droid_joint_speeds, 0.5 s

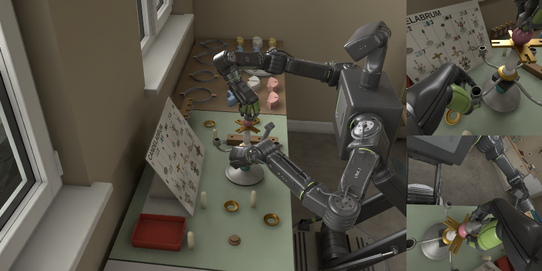R joints 100 0 -74 52 127 -106 -80, 446 58 288, 0 0 -100, -81 59 0, 28, tips 15 25 124, 24 68 126, 7 68 125, -10 40 66, -21 39 59. L joints 60 68 -57 117 90 -53 35, 444 176 161, -16 -50 -85, -95 32 0, 11, tips 15 -29 124, 15 -65 125, 7 -45 63, -10 -43 56, -22 -42 51. Torso joints 333. Base. Camera 418 1376 1106, 12 -81 -57, -99 -14 -2

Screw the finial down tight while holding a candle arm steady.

[0.00, 0.37, -0.05, 0.60, -0.10, 0.63, 0.91, 0.90, 0.001, 0.012, -0.001, -0.001, -0.010, -0.001, 0.000, -0.008, -0.001, 0.000, 0.000, -0.002, 0.000, 0.000, 0.000, 0.00, 0.00, 0.00, 0.00, 0.00, 0.00, 0.00, 1.00, 0.000, 0.000, 0.000, 0.000, 0.000, 0.000, 0.000, 0.000, 0.000, 0.000, 0.000, 0.000, 0.000, 0.000, 0.000, -0.001, 0.000, 0.000, 0.000]
